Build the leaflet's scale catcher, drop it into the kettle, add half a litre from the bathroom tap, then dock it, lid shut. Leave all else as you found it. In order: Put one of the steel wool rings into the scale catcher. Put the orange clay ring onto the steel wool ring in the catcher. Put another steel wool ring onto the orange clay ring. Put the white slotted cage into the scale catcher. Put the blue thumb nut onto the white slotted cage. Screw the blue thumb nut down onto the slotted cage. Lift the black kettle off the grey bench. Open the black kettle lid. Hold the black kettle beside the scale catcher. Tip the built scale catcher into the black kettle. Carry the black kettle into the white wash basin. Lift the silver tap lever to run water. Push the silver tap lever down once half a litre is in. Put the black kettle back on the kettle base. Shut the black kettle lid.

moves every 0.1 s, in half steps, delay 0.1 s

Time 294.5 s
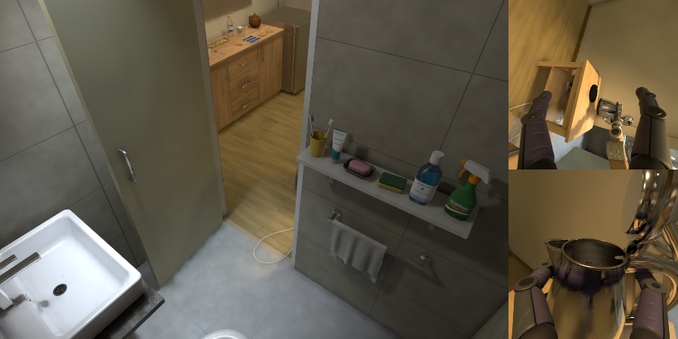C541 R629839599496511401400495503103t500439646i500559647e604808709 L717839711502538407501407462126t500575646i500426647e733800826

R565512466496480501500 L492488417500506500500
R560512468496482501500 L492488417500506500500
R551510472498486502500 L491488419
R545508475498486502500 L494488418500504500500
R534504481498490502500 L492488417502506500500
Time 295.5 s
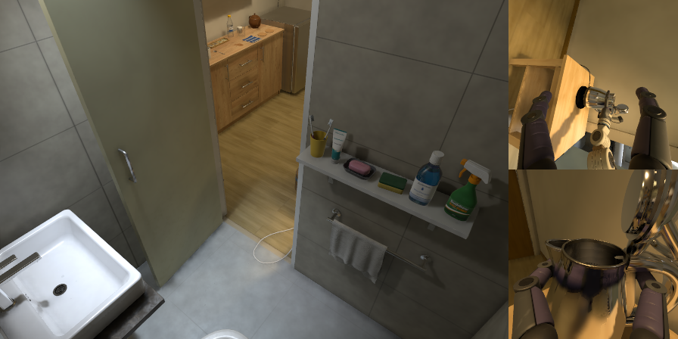C541 R649846588516506401402493484103t500439646i500559647e616805695 L713835669494537407498407463126t500575646i500426647e725791787

L499496494
hold
hold
hold
hold
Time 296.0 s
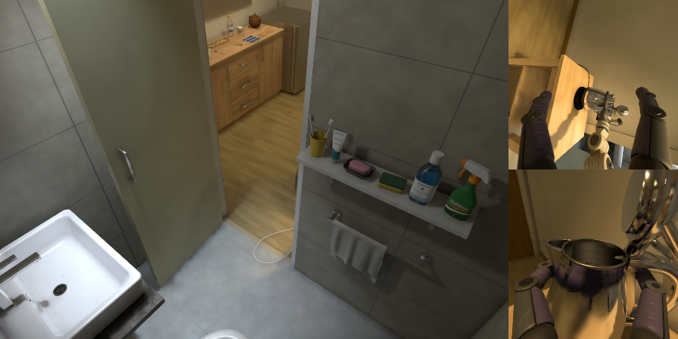C541 R649846588516506401402493484103t500439646i500559647e616805695 L713834667494538408498407462126t500575646i500426647e725791786

hold
L499494504
hold
hold
hold
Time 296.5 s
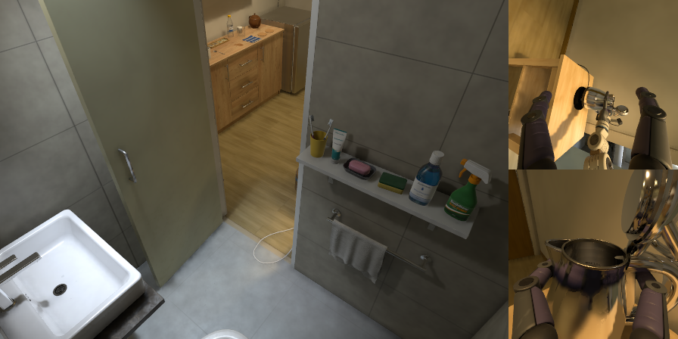C541 R649846587516506401402493484103t500439646i500559647e616805695 L713834667494538408498407462126t500575646i500426647e725791786

R499494506
R497496508
R496498510
R494500509
R496502513
